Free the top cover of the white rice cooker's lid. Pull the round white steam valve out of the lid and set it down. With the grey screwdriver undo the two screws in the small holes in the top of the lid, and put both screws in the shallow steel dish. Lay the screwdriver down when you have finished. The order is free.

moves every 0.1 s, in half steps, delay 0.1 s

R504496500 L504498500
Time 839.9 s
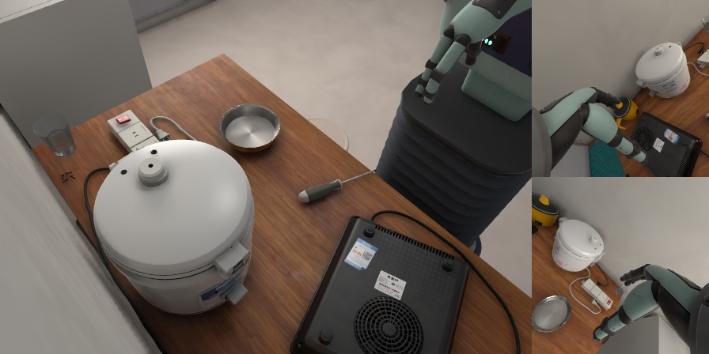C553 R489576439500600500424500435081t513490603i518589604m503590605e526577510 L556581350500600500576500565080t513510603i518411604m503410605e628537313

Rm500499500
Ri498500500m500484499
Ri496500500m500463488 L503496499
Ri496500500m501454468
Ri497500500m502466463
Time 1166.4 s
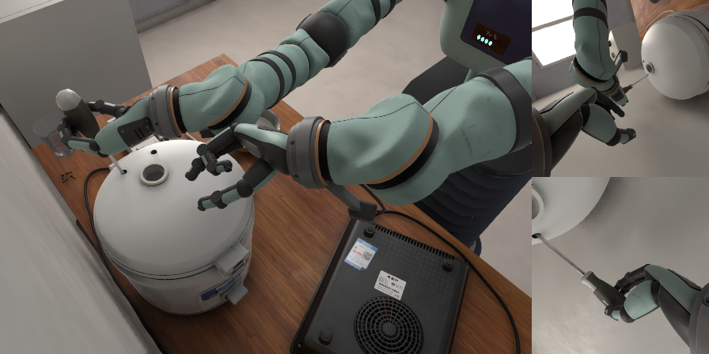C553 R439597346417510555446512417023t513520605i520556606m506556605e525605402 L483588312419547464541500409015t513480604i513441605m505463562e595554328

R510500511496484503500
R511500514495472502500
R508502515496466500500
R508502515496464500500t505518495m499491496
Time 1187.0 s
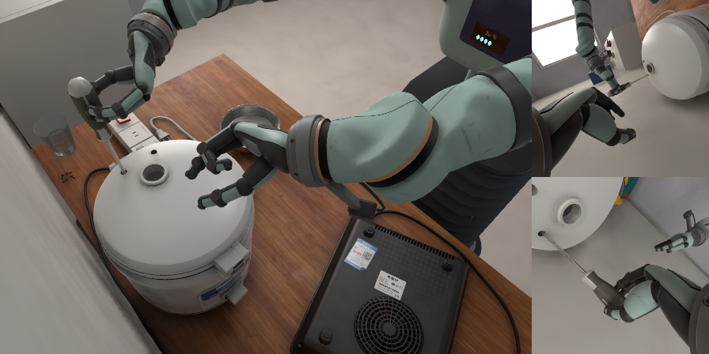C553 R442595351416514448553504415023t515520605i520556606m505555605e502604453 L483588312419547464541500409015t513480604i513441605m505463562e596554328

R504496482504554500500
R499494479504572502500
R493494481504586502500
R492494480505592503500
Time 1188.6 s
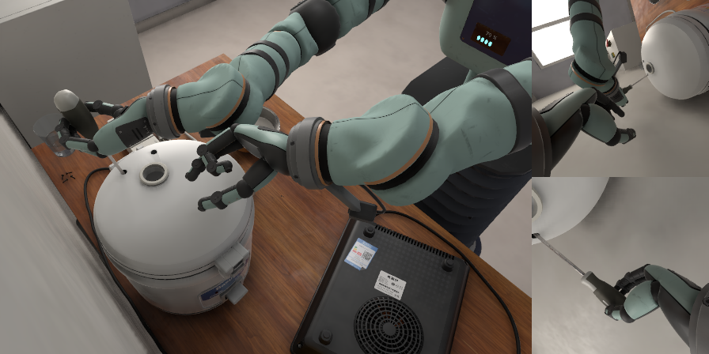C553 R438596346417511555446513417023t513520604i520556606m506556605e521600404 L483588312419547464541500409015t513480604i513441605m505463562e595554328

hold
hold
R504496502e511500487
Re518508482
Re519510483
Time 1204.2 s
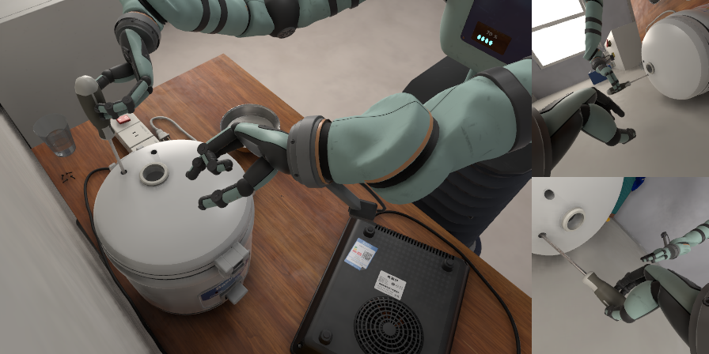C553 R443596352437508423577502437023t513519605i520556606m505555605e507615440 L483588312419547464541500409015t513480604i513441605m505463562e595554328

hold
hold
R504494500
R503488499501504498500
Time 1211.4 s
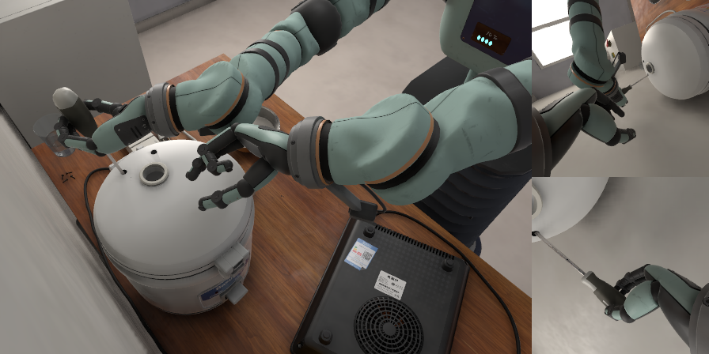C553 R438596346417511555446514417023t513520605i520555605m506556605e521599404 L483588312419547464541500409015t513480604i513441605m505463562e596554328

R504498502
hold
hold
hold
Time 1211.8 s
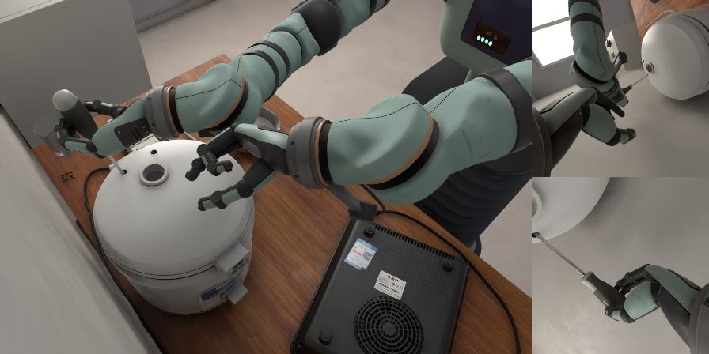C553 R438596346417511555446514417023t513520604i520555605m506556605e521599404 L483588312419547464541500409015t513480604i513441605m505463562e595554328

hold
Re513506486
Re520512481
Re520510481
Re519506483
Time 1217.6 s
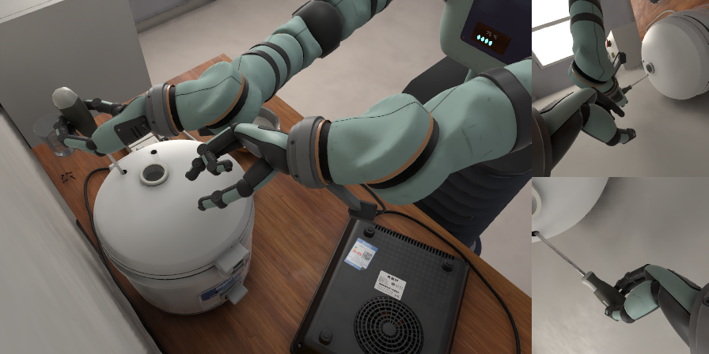C553 R438596346417511555446514417023t512520604i520555605m505556605e522600403 L483588312419547464541500409015t513480604i513441605m505463562e596554328

hold
hold
hold
Rt504518495e508502488
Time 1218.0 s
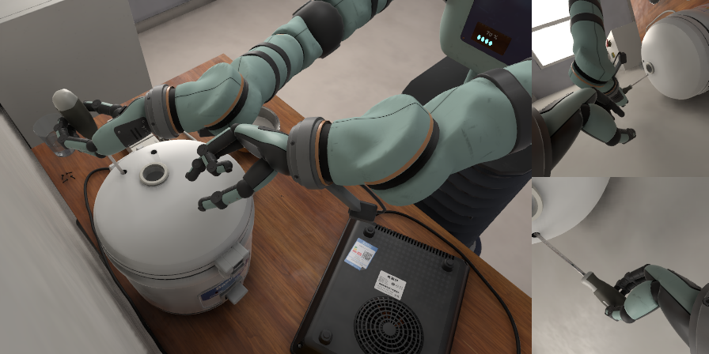C553 R438596346417511555446514417023t512520604i520555605m505556605e522600403 L483588312419547464541500409015t513480604i513441605m505463562e596554328

R505496503e517506484
Re520506481
Re520504481
Re520504481
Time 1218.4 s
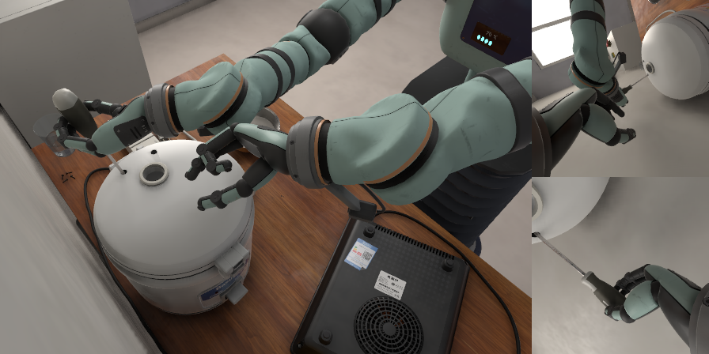C553 R438596346417511555446514417023t513520604i520555605m505556605e525602401 L483588312419547464541500409015t513480604i513441605m505463562e595554328

Re520500481
R503498504
hold
hold
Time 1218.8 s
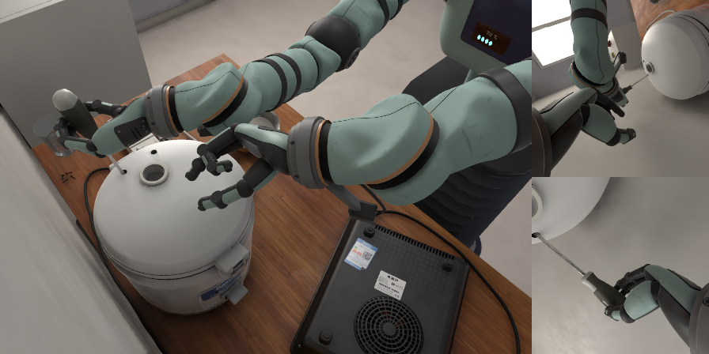C553 R438596346417511555446514417023t513520604i520555605m505556605e528604398 L483588312419547464541500409015t513480604i513441605m505463562e595554328

R505498504
R508498506498500504500
R509498509496498503500
R510498511495484502500
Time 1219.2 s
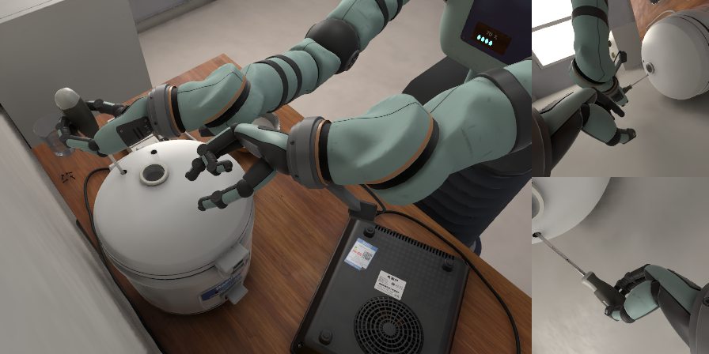C553 R439596346417510555446513417023t513520604i520555605m505556605e529605398 L483588312419547464541500409015t513480604i513441605m505463562e595554328

R511500514495470502500
R512500517495464502500
R510500516495464502500
R508502515495464502500
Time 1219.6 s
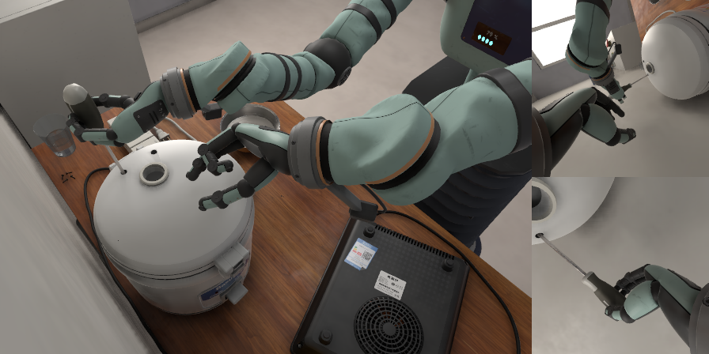C553 R441596348407512535466509406023t513520604i520556605m504556605e528619404 L483588312419547464541500409015t513480604i513441605m505463562e595554328

R508502515495464502500
R508502515495464502500
R506502514496464503500
R506502514496462503500
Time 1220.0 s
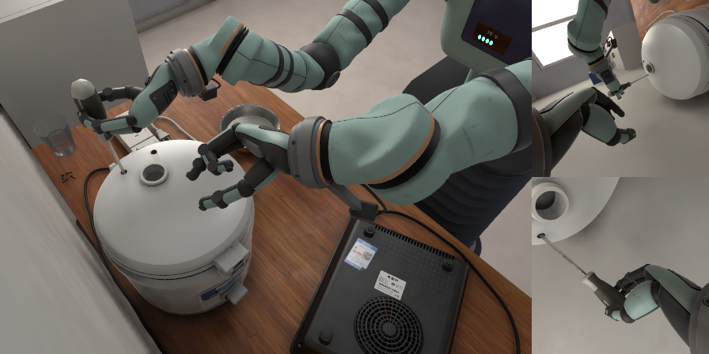C553 R442596350401511508492504400023t512520604i520556606m504556605e526628414 L483588312419547464541500409015t513480604i513441605m505463562e595554328

R506502514496462503500
R503502512499462502500
R500502509500462500500
R499502506500462500500
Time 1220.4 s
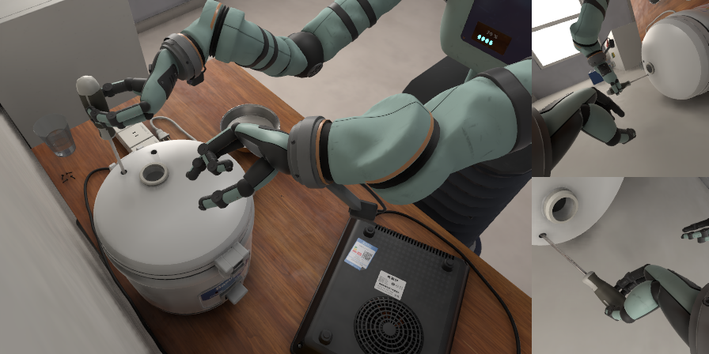C553 R443596351402508481520502402023t513520604i520556606m504556605e520631427 L483588312419547464541500409015t513480604i513441605m505463562e595554328

R499502506500462500500
R498502508501460498500
R498502508501460498500
R498502508501462498500
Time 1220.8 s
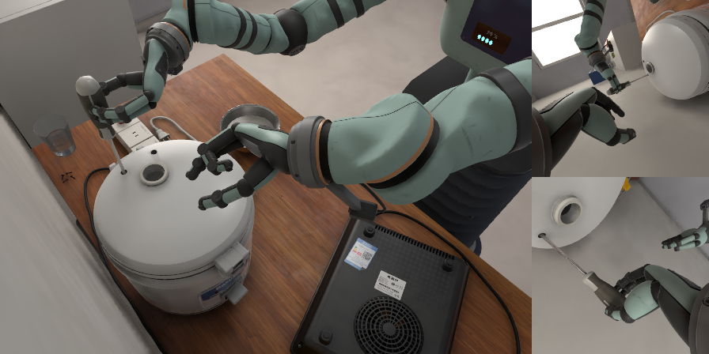C553 R443596352411508454546502411023t513520604i520556606m504556605e512626439 L483588312419547464541500409015t513480604i513441605m505463562e595554328

R497502505503462499500
R498500504502462501500
R498500504500462500500
R498500504500462500500
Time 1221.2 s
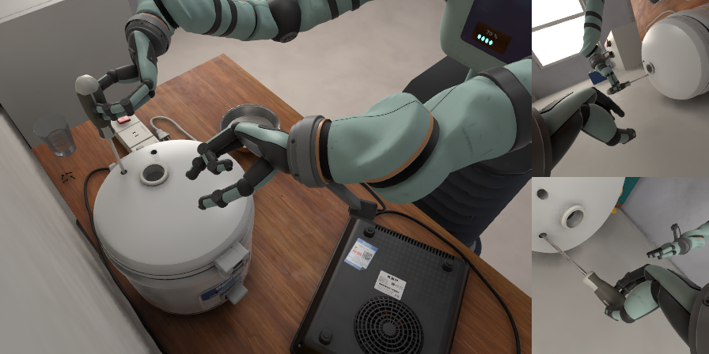C553 R443596352427509432568502427023t513520604i520556606m504556605e509620442 L483588312419547464541500409015t513480604i513441605m505463562e595554328

R500500504500464500500
hold
R502500501502494501500
hold
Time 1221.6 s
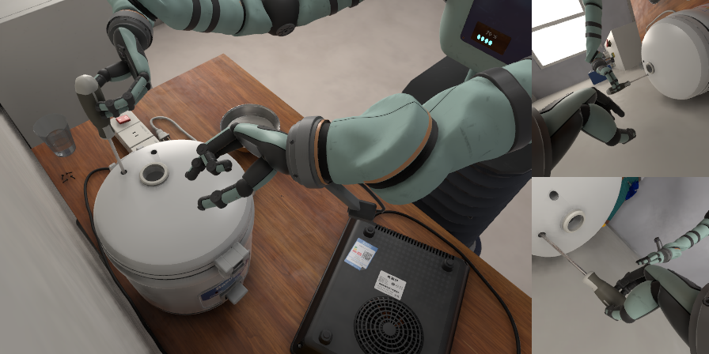C553 R443596353442508419581502441023t513520604i520556606m504556605e507613438 L483588312419547464541500409015t513480604i513441605m505463562e595554328

R504500500
hold
hold
R503494499
R503488499501502498500
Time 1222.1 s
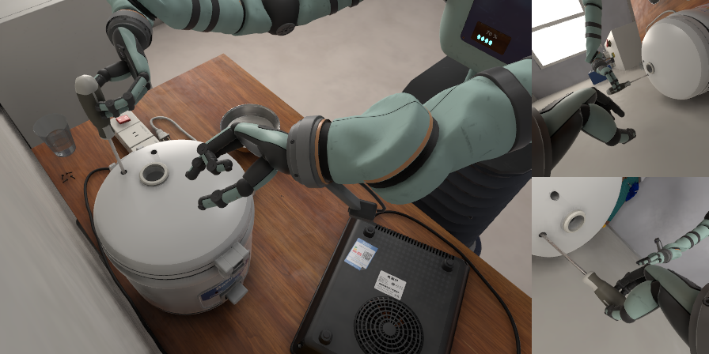C553 R443596353442508419581502442023t513520604i520556606m504556605e507613438 L483588312419547464541500409015t513480604i513441605m505463562e595554328

R504490495504522497500t502517496i498489497
R504492491505546498500
R505494489507562499500
R508494484507570499500
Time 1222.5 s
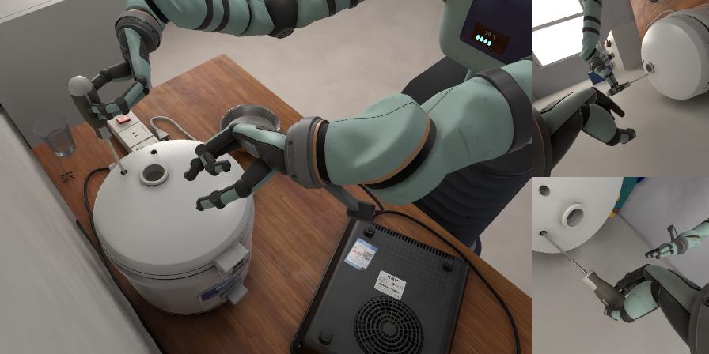C553 R441596351424513436565504424023t514520605i519556606m505555605e507616441 L482588312419547464541500409015t513480604i513441605m505463562e595554328

R508494479505574498500
R502494477504580502500
R495494478505586503500
R493496479505592503500
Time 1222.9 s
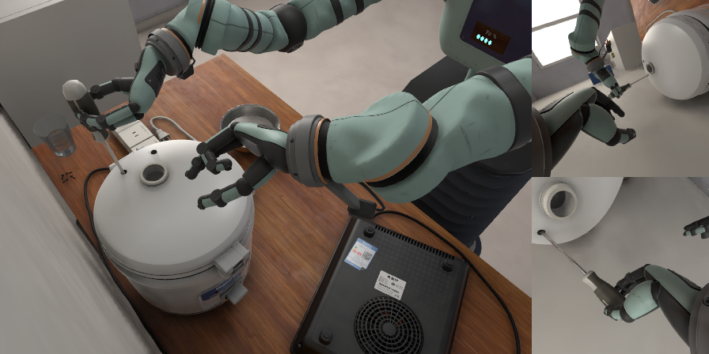C553 R440595349402515488513507401023t514519605i519555606m505555605e511620434 L483588312419547464541500409015t513480604i513441605m505463562e595554328

R495496478507590503500
R501494480507578503500
R502494486507560503500
R505496494505532503500
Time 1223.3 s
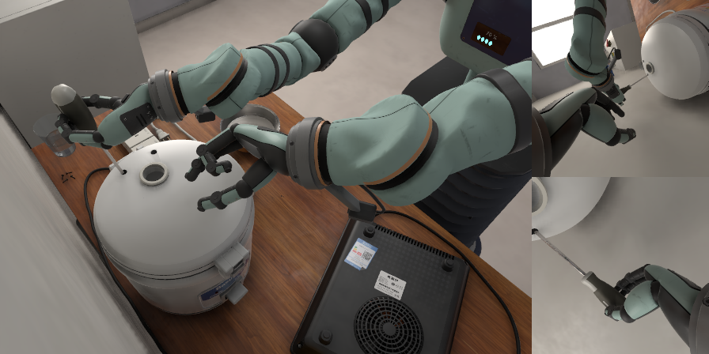C553 R438595346413512548454512412023t512519605i519555605m505555605e522611407 L483588312419547464541500409015t513480604i513441605m505463562e595554328

hold
R503502504501502498500
R500506504
R503504504
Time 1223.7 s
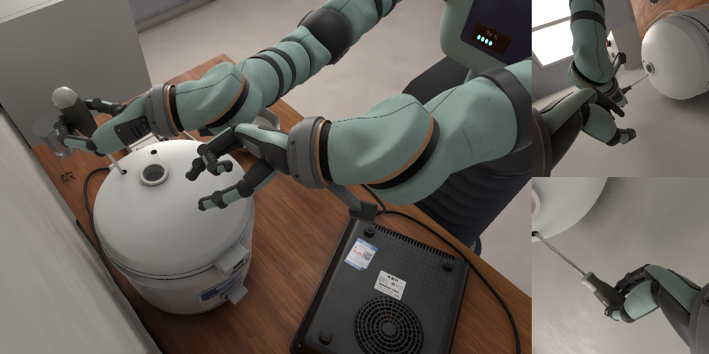C553 R438596346418511556446513417023t512519605i519555605m505555605e525602401 L483588312419547464541500409015t513480604i513441605m505463562e596554328

hold
hold
hold
hold
R507498508499500502500
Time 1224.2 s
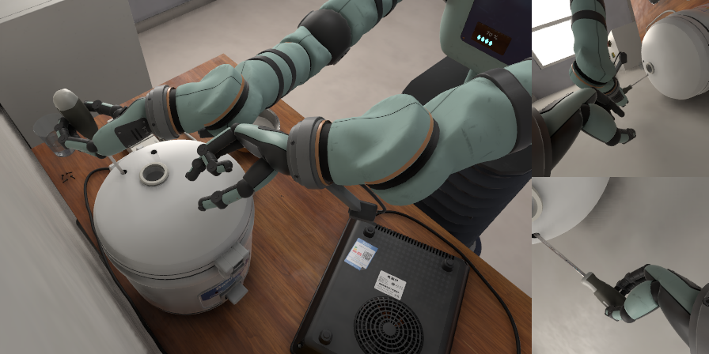C553 R438597346418511556446514417023t512519605i519555605m505555605e525602401 L483588312419547464541500409015t513480604i513441605m505463562e595554328

R510498511496496503500
R510500511495482502500
R511500514495468502500
R510500516495464502500
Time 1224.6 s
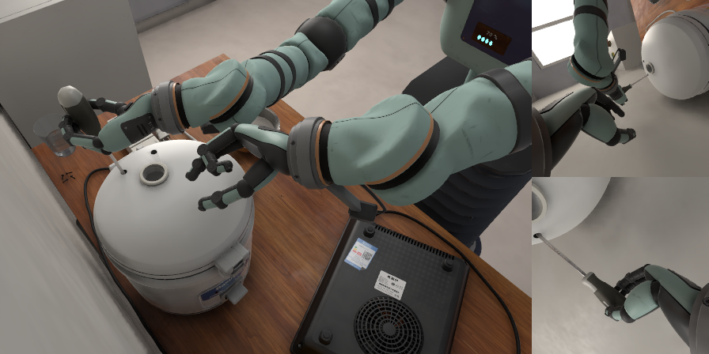C553 R439596347414511550451511414023t512519605i519555606m504555605e524610404 L483588312419547464541500409015t513480604i513441605m505463562e595554328

R510502516495464502500
R508502515495464502500
R509502513495464502500
R509502513495462502500
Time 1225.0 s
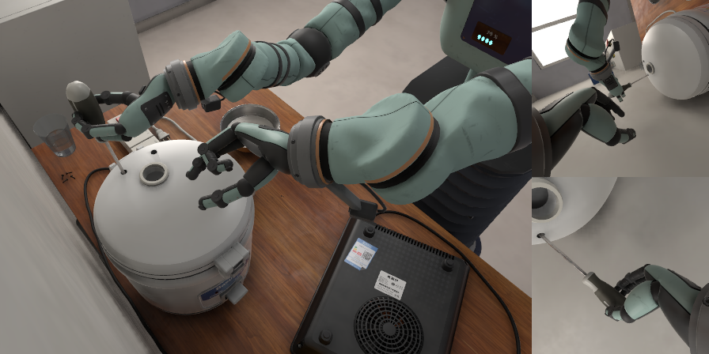C553 R441596349404511525476507403023t512519605i519555606m504555605e520622416 L483588312419547464541500409015t513480604i513441605m505463562e595554328

R506504514496462503500
R506502514496462503500
R506502514496462503500
R504502511499462502500
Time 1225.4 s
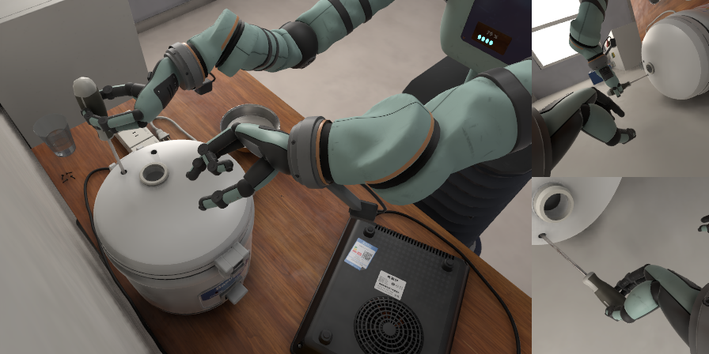C553 R443596351401509497504503400023t512519605i519555606m504555605e515626430 L483588312419547464541500409015t513480604i513441605m505463562e595554328

R501502507500462500500
R498502508501462498500
R498502508501462498500
R499502506501462498500
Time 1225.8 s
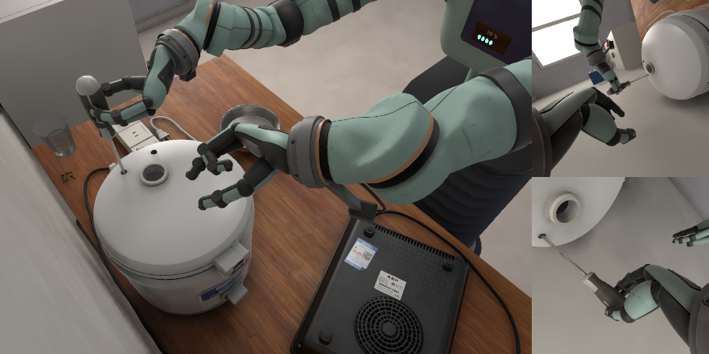C553 R443596352405508470531502405023t512519605i519555606m504555605e509622444 L483588312419547464541500409015t513480604i513441605m505463562e595554328

R497502507501462498500
R496502509500462500500
R497500507500462500500
R498500504502462501500
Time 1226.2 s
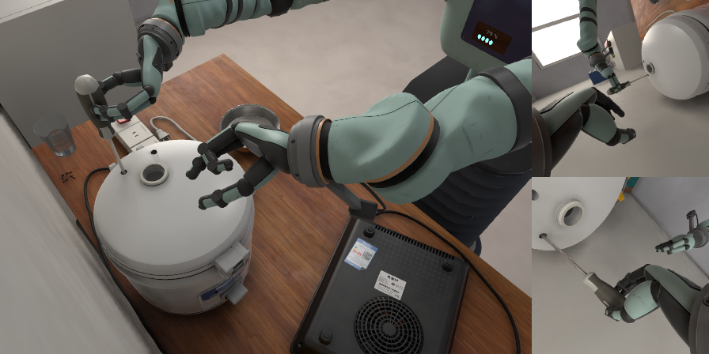C553 R443596352417508445556502417023t512519605i519555606m504555605e504612453 L483588312419547464541500409015t513480604i513441605m505463562e595554328

R499502502502462501500
R498500504500462500500
R500500504500466500500
hold
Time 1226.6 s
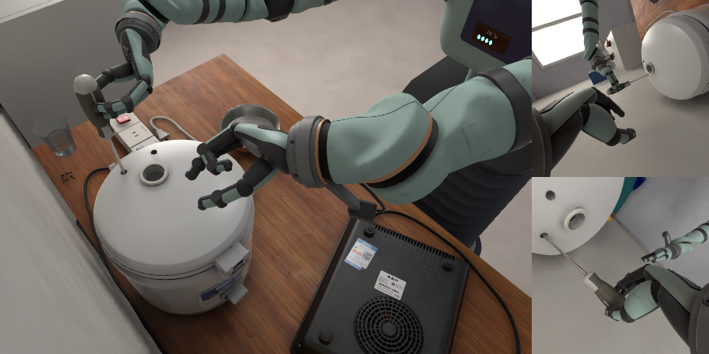C553 R443596353436508424576502436023t512519605i519555606m504555605e505611446 L483588312419547464541500409015t513480604i513441605m505463562e595554328

R503500499500494500500
hold
hold
R504492500
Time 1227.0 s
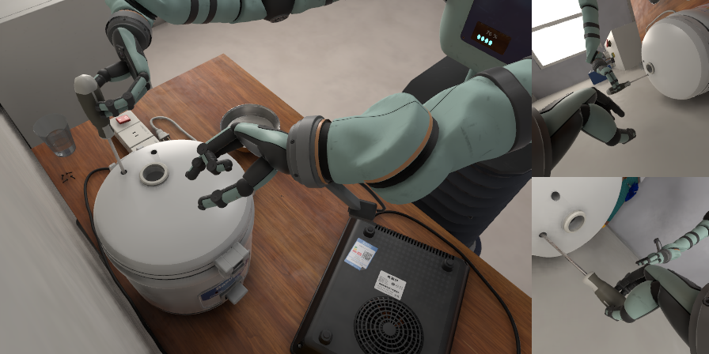C553 R443596353442508419582502442023t512519605i519555606m504555605e504609443 L483588312419547464541500409015t513480604i513441605m505463562e595554328

R503488499503504499500
R503488495504524497500
R504492491505544498500t501518495i500490497m501494498
R507494490505552498500
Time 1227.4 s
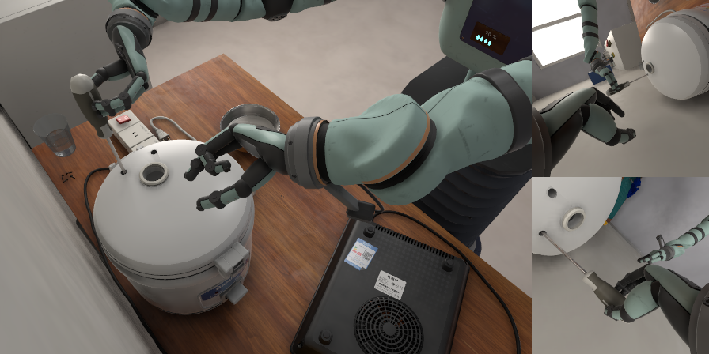C553 R442595352436510424577502436023t513519605i519555606m505555605e504609446 L482588312419547464541500409015t513480604i513441605m505463562e595554328

R507494490505552498500
R508496488504550500500
R506496483504554500500
R501496479504568500500
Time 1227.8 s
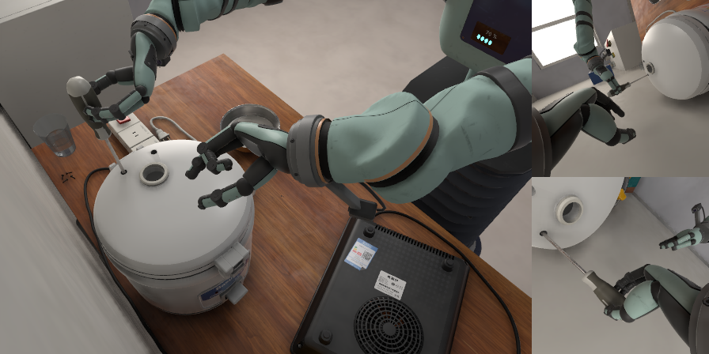C553 R441595351412514455546505412023t514519605i520555606m506555605e503605452 L483588312419547464541500409015t513480604i513441605m505463562e596554328

R494494480505582503500
R493494479505592504500
R496494480506592505500
R500496482507580503500
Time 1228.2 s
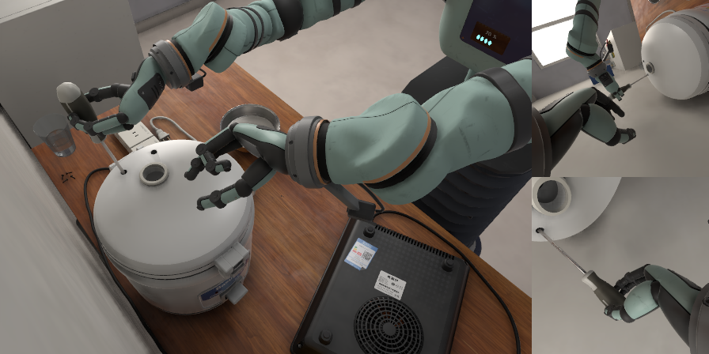C553 R439596348402515511491509401023t513520605i521555606m506555605e509612428 L483588312419547464541500409015t513480604i513441605m505463562e595554328

R502496483507564503500
R504494491505538503500
hold
R505500504503502499500
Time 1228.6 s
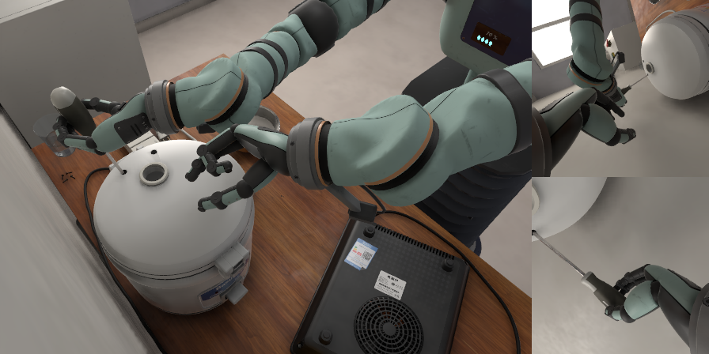C553 R438595346417511555447513416023t512520605i521555606m506556605e521600405 L483588312419547464541500409015t513480604i513441605m505463562e596554328

R502506505
R503504504
hold
hold
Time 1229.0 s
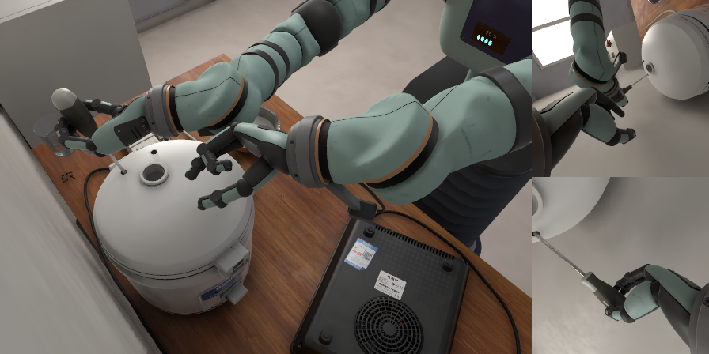C553 R438596346417511555446514417023t512520605i521555606m506556605e522600404 L483588312419547464541500409015t513480604i513441605m505463562e596554328

hold
Rt504517495m499493497
Re510502489
Re515510483
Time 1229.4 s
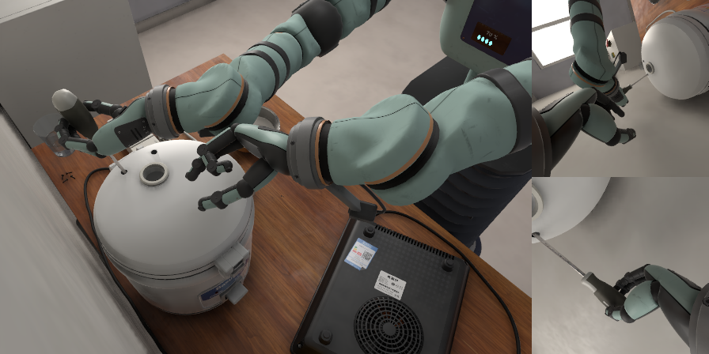C553 R438596346417511555446514417023t512520605i521555606m506556605e522600404 L483588312419547464541500409015t513480604i513441605m505463562e595554328

R506498501e518508482
Re520506481
Re520504481
Re519502483
